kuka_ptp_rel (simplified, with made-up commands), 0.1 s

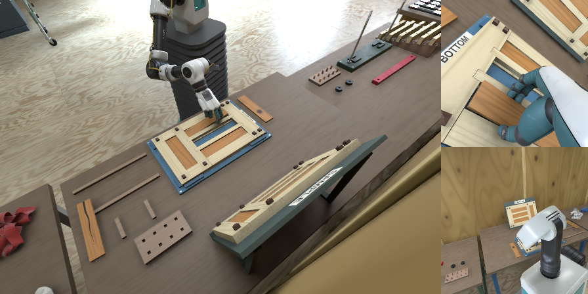R joints 13 36 107 24 -80 26, 497 -412 867, 1 2 -100, 96 -28 0, 44, tips 16 12 125, 24 70 126, 6 71 126, -10 43 56, -22 42 51. Torso joints 317. Base. Camera 1002 -924 1560, -42 45 -79, 77 63 -6

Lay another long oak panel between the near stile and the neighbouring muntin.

GRIP(49.2)
SET_thumb({thumb_x 0.2, thumb_y -2.8, thumb_z 0.1})
SET_index({index_x 0.0, index_y 2.4, index_z 0.1})
SET_middle({middle_x -0.1, middle_y 2.3, middle_z 0.3})
